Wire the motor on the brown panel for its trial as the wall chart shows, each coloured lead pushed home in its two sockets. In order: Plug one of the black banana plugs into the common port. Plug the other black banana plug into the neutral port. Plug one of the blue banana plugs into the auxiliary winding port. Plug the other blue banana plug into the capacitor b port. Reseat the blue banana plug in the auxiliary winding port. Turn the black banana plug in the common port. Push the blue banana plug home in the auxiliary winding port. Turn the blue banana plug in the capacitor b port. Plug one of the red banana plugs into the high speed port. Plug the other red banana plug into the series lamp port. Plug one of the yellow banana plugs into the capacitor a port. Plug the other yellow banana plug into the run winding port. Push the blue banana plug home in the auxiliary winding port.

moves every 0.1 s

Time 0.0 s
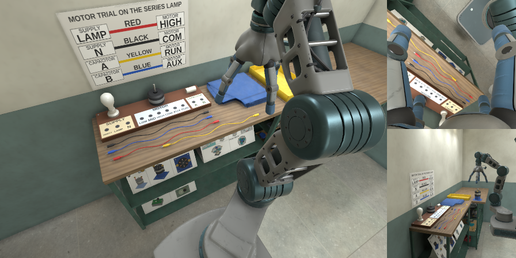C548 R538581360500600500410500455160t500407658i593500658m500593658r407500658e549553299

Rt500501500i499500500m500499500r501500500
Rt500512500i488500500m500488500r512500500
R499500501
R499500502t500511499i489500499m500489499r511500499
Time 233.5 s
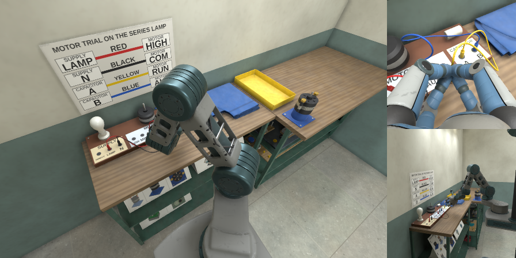C548 R478662412496552585572561467003t500492655i508500655m500514657r488500657e494567334

R497505520510483501500
R496506519509483502500
R497507517509482503500
R497506515508482504500
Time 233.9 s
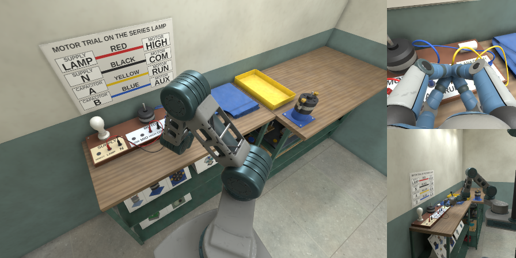C548 R476664420473540588576565494003t500492655i508500655m500514657r488500657e496575343

R498506511506486503500
R500503508505491503500e503511522
R504500511506494503500e484517531
R501502508504493502500t500511494i482500489m500479487r523500486e466524542
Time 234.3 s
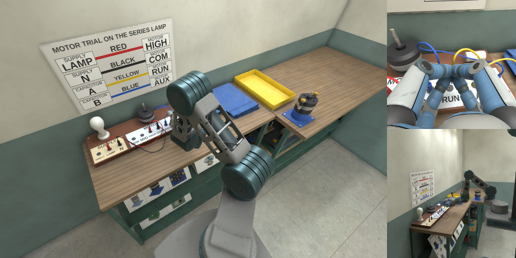C548 R475665424458530586573567512003t500492655i508500655m500514657r487500658e495581354

R494506502502492501500t500513493i480500487m500477486r525500484e474525537
R493506501502491502500t500513492m500476485e493523526
R500503503502494502500
hold
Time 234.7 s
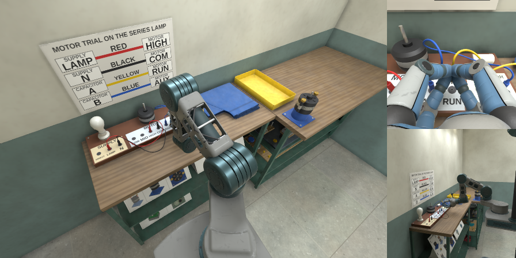C548 R473667424448528581570568521003t500492655i508500655m500514657r488500657e489590366

Rt500510494i484500490m500481488r521500487
Rt500508495i487500492m500483490r518500489
hold
R500500501
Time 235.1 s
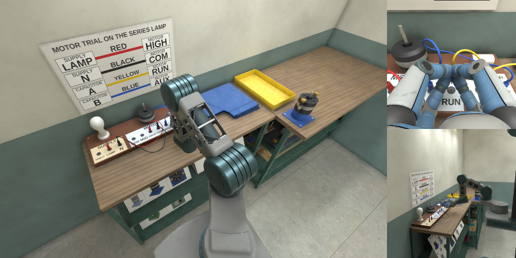C548 R474667424448528581570568522003t500492655i508500655m500514657r487500657e490590366

R500502500
R501508498499500502500e506502495
R502512497e510504492
R502511497t500510495i484500490m500481489r521500488e508505492
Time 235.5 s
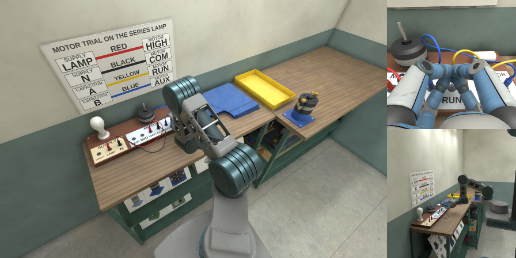C548 R474670424448527581568570521003t500492655i508500655m500514657r487500657e492591365

R501509498t500512493i482500488m500479487r523500485e504506495
R500505498t500509495i486500491m500483490r519500489
hold
hold
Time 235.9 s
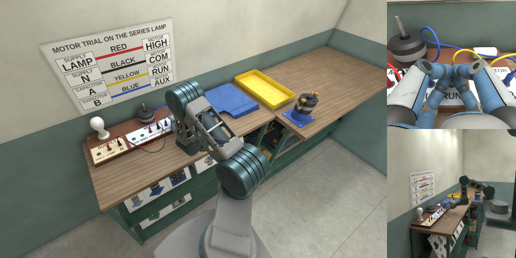C548 R474673424447527581569570521003t500492655i508500655m500514657r487500658e493593363

hold
R499502501499500500500
R499503501
R498504501
